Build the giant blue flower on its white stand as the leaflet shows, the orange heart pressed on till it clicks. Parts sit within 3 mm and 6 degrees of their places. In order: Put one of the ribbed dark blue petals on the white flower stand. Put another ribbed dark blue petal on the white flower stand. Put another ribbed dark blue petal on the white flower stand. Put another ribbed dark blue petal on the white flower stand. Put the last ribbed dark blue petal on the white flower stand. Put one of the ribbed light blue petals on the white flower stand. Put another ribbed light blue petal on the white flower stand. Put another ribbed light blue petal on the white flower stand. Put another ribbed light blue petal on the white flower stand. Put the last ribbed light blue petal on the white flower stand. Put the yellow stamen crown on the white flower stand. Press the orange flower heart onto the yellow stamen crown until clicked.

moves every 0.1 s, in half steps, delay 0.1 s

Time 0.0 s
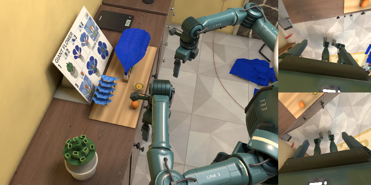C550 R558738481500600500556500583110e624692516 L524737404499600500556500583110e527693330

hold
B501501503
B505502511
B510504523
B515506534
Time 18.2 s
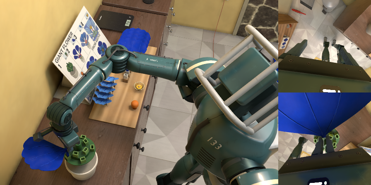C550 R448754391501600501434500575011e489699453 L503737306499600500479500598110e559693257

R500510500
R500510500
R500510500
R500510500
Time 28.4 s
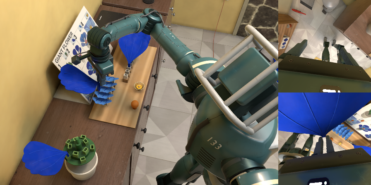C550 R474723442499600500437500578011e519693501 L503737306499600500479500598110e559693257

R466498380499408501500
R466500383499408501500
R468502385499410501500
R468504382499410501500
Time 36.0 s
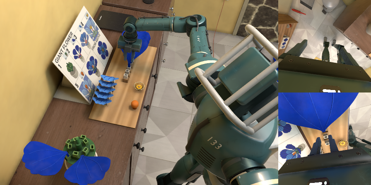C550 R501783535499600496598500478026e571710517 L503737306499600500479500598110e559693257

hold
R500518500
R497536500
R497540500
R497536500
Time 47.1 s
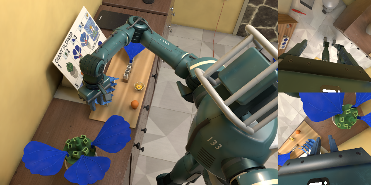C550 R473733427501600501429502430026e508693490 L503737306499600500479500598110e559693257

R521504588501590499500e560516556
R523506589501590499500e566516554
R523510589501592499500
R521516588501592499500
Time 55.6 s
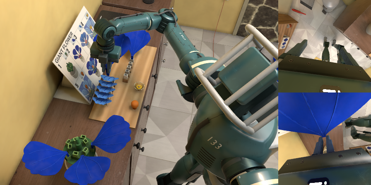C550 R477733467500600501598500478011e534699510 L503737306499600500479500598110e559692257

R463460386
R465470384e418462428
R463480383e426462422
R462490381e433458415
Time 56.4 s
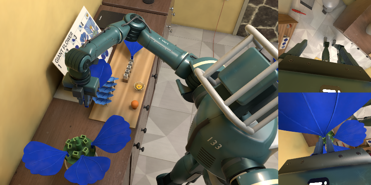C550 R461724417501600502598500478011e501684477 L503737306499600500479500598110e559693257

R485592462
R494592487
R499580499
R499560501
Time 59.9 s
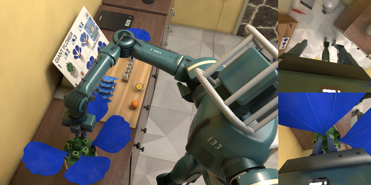C550 R458756406498600502598502478018e495696471 L503737306499600500479500598110e559693257

R506412516
R513410536
R523432571e536472556
R532464600
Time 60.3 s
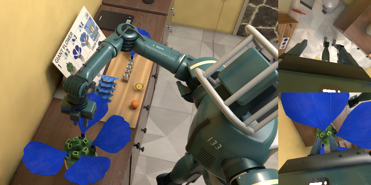C550 R459738410498600502598502478026e497689474 L503737306499600500479500598110e559693257

R537486617
R536496620499500499500
R536502620
R538508619500500500500
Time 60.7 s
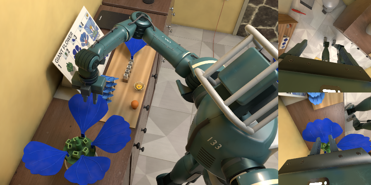C550 R467733433498600501598502478026e511690493 L503737306499600500479500598110e559693257

R536514620500500500500
R535520618
R534528614499500499500
R535534613
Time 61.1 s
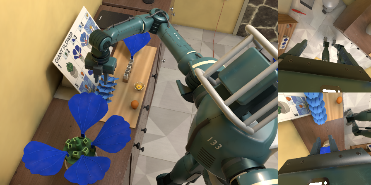C550 R475736459498600500598502478026e530698508 L503737306499600500479500598110e559693257

R535536616
R535536613500500500500
R537538614e584530517
R535538616500500500500e575532509
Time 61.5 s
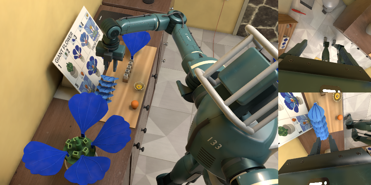C550 R483743483499600499598501478026e549705515 L503737306499600500479500598110e559693257

R534536614
R534536614500500500500
R534538611499500499500
R535536613
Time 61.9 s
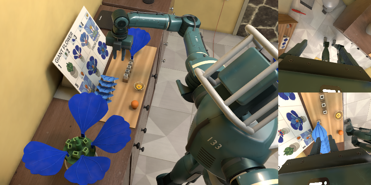C550 R490752508499600498598501478026e564710517 L503737306499600500479500598110e559693257

R535536613500500500500e533510498
R534536611e524510497
R534540611500500500500e511508498
R533546607
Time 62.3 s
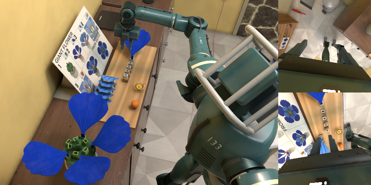C550 R498760532499600497598500478026e571712516 L503737306499600500479500598110e559693257

R526562589500500500500
R519574566
R508576536
R501572513
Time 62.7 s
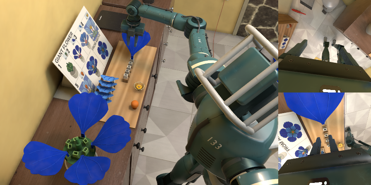C550 R505772551499600495598500479026e570712517 L503737306499600500479500598110e559693257

R497558500
R499542499
R499522499
hold
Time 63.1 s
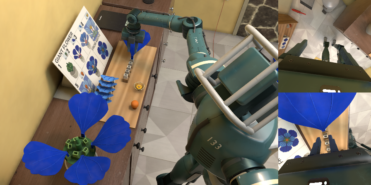C550 R505785553499600496598500478026e567712517 L503737306499600500479500598110e559693257

hold
hold
R499516501
R497534500e489508499
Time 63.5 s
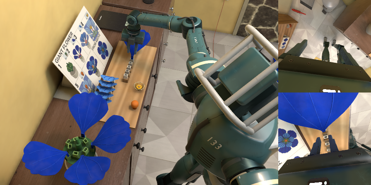C550 R505787553499600496598500479026e567712517 L503737306499600500479500598110e559693257

R497540500
R499536501
R500526500
R500516500
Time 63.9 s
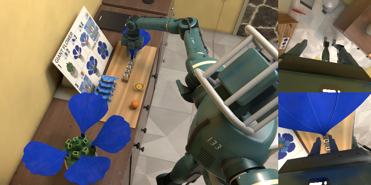C550 R504795553499600496598500479026e564713517 L503737306499600500479500598110e559693258

R500508500
hold
hold
R500500500501500499496
hold
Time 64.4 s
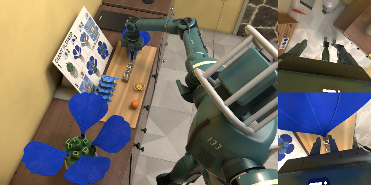C550 R504796553499600496598500479026e563713517 L503737306499600500479500598110e559693258

R500500500500500500496
hold
R501500501500500500496
hold
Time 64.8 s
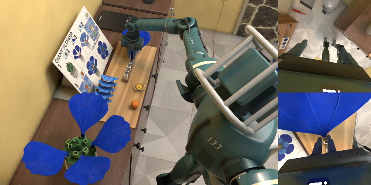C550 R504796553500600496598500479019e563713517 L503737306499600500479500598110e559693258

R500500500500500500496
hold
R500500500500500500497
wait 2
R500500497504500499500
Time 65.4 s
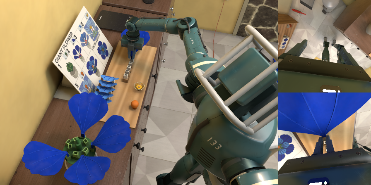C550 R505796553500600496598499479011e563713517 L503737306499600500479500598110e559693258

R499500496507500499500
R500496497504500499500
R499490499
R500486500500500500500
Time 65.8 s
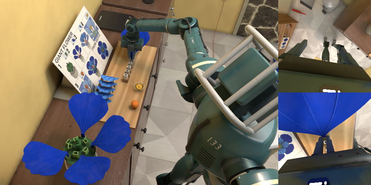C550 R504796553500600500598500479011e564713517 L503737306499600500479500598110e559693258

R500484500
R500488500
hold
hold
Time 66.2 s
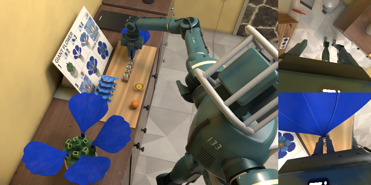C550 R504793552500600500598500479011e565713517 L503737306499600500479500598110e559693258

R500484500
R500464500
R501444499
R500430497
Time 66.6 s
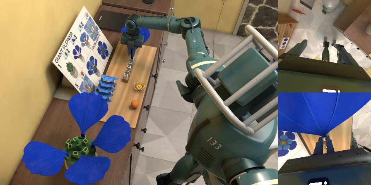C550 R504789553500600500598500479011e567713517 L503737306499600500479500598110e559693258

R494416484500498500500e520500498
R488408465500494500500e516498500
R477414435500488500500e508496501
R469430410500482497500e500496500
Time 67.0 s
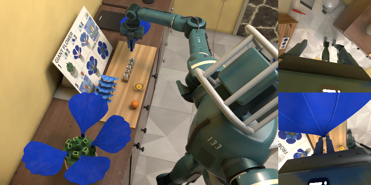C550 R503772549500600500598500480011e571712517 L503736306499600500479500598110e559693258

R461442396500476497500e487498501
R456448390500472500500
R459452390500470500500
R459452387499470499500
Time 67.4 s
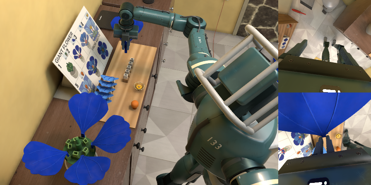C550 R495758528500600501600500497011e569711517 L503737306499600500479500598110e559693257

R457454388499472499500
R459452387500470500500
R460452388500470500500
R459452390497472500500
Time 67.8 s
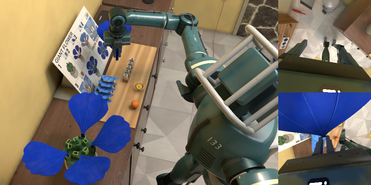C550 R486748504500600502598499519011e559708517 L503737306499600500479500598110e559693257

R457452388497472500500
R459452390500470500500
R460452391500470500500
R460452391500472500500e416462462
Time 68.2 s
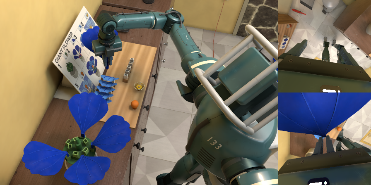C550 R477737481500600501592500540011e541702513 L503737306499600500479500598110e559693257

R460452388499472501500e418456455
R460454388499472501500
R459462387500470500500
R458472385500470500500
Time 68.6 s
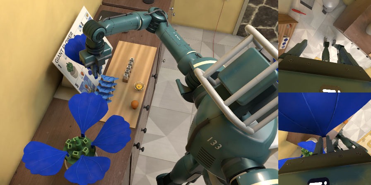C550 R468727457499600501581500558011e523693503 L503737306499600500479500598110e559693258

R456484381499472501500
R456492384499472501500e433474418
R456496384499472501500e439472410
R456502384500474503500
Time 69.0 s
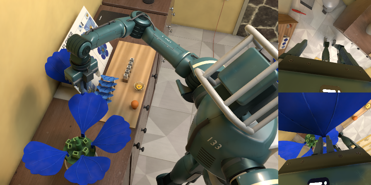C550 R459723432499600501567500574011e506687486 L503737306499600500479500598110e559693258

R458516385500476503500
R461536396500482500500
R472566429500490500500
R483592459499494501500
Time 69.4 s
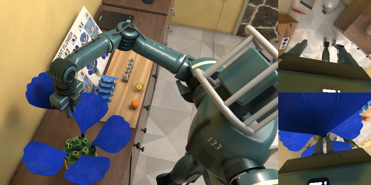C550 R450726407499600501553499585011e495685466 L503737306499600500479500598110e559693258

R491592487
R497582497e496528504
R499562501e499522508
R500542503e498516504
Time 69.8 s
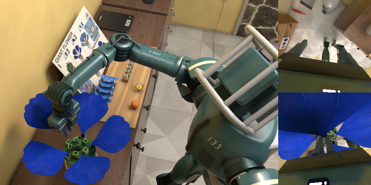C550 R448745402499600501551500586011e492693462 L503737306499600500479500598110e559693258

R500524503e499508501
Re500504503
R500500500
hold
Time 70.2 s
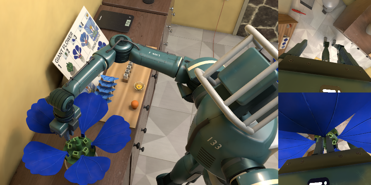C550 R448751402499600501551500586011e492696463 L503736306499600500479500598110e559693257

hold
R500504500
R500508500499500501500
R499512501
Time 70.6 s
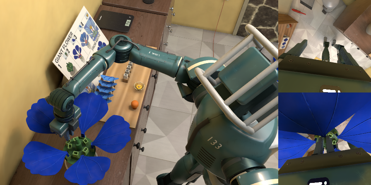C550 R448751402499600500551500586011e492696463 L503737306499600500479500598110e559692257

R499512501497502500500
R500510500
R500510500
R500510500
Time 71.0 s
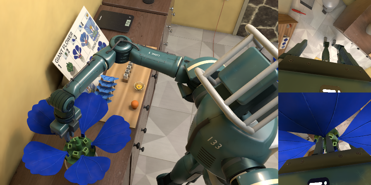C550 R448754402498600499551502586011e492697464 L503737306499600500479500598110e559692257

R500510500
R500510500
R500512500
R500512500
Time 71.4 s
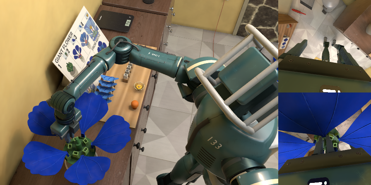C550 R448756402498600499551502586011e492698464 L503737306499600500479500598110e559692257

R500510500
R500508500
R500510500
R500512500
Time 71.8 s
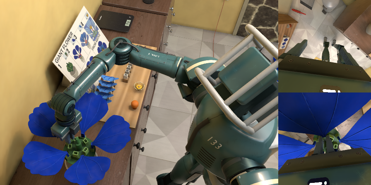C550 R448758402498600499551502586011e492699464 L503737306499600500479500598110e559692257

R500508500500500500507
R500504500
hold
hold
